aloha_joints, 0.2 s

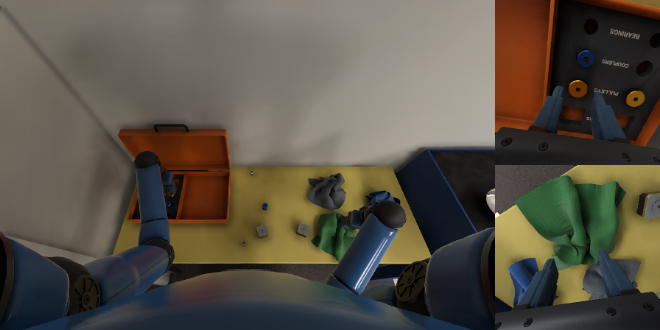R joints 38 -14 124 3 -102 -21, 316 -387 132, 14 -4 -99, 29 96 0, 58. L joints 18 12 86 0 -98 -18, 491 345 75, 1 0 -100, 0 100 0, 41. Torso joints 775. Base. Head 0 57. Camera 100 0 887, 54 0 -84, 0 -100 0
[0.306, 0.205, 1.506, 0.001, -1.704, -0.309, 0.43, 0.669, -0.239, 2.164, 0.056, -1.786, -0.359, 0.62, 0.775, 0.000, 0.000, 0.000, 0.000, 1.001]

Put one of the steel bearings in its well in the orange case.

[0.277, 0.176, 1.620, -0.001, -1.797, -0.289, 0.43, 0.671, -0.240, 2.165, 0.056, -1.786, -0.360, 0.62, 0.775, 0.000, 0.000, 0.000, -0.001, 1.001]
